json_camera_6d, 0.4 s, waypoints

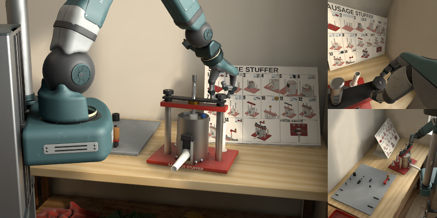R 176 -43 1423, -10 88 46, 93 -9 37, 25, tips 15 19 125, 15 74 125, 6 44 74. Base. Camera 1391, 1 -97 -25
{"arm": {"position": [0.176, -0.043, 1.423], "rotation": [-0.365, -0.463, 0.807, 0.926, -0.091, 0.366], "gripper": 0.025, "thumb": [0.015, 0.019, 0.125], "index": [0.015, 0.074, 0.125], "middle": [0.006, 0.044, 0.074]}, "base": [0.000, 0.000, 0.000]}

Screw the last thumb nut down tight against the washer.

{"arm": {"position": [0.175, -0.043, 1.424], "rotation": [-0.761, -0.069, 0.645, 0.644, -0.191, 0.741], "gripper": 0.025, "thumb": [0.015, 0.019, 0.125], "index": [0.015, 0.074, 0.125], "middle": [0.006, 0.044, 0.074]}, "base": [0.000, 0.000, 0.000]}
